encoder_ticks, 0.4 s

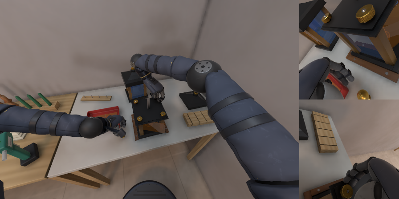R joints 101 -9 -117 45 112 -115 172, 563 -38 179, 1 0 -100, -57 -82 0, 32, tips 15 23 125, 23 70 126, 6 70 125, -9 40 65, -21 39 58. L joints 97 55 -124 139 31 -62 88, 410 161 78, 0 0 -100, -97 26 0, 40, tips 15 -20 124, 24 -74 126, 6 -74 125, -10 -40 66, -22 -39 59. Torso joints 695. Base. Head 0 45. Camera 132 0 589, 71 0 -70, 0 -100 0
3192,1951,722,2556,3328,739,4005,32,15,23,125,23,70,126,6,70,125,-9,40,65,-21,39,58,3156,2677,642,3624,2405,1347,3046,40,15,-20,124,24,-74,126,6,-74,125,-10,-40,66,-22,-39,59,695,0,0,2048,2049,2558

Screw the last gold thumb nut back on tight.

3198,2032,812,2797,3091,785,3787,31,15,24,124,23,70,126,6,70,125,-9,41,65,-21,39,59,3155,2677,642,3624,2403,1347,3047,40,15,-19,124,24,-74,126,6,-74,125,-10,-40,66,-22,-39,59,696,0,0,2048,2049,2558
